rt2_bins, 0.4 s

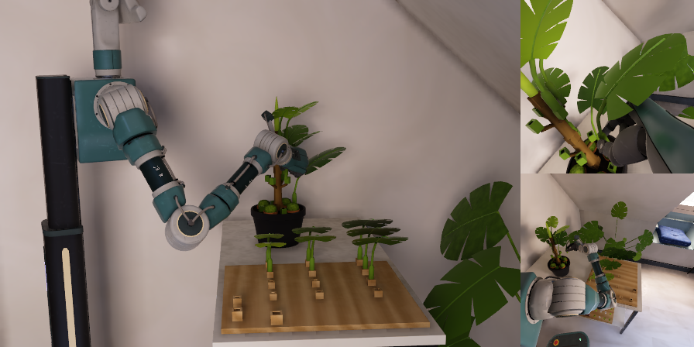R 541 -69 255, 5 83 -55, 100 -5 1, 0, tips 15 38 124, 16 58 125, 7 45 63, -10 43 56, -22 42 51. Base. Camera -196 -1810 594, 35 92 -19, 93 -36 -2

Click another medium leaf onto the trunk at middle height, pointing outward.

0 147 169 132 122 126 148 255 128 128 128 128 128 128 128 128 128 128 128 128 128 128 128 128 128 128
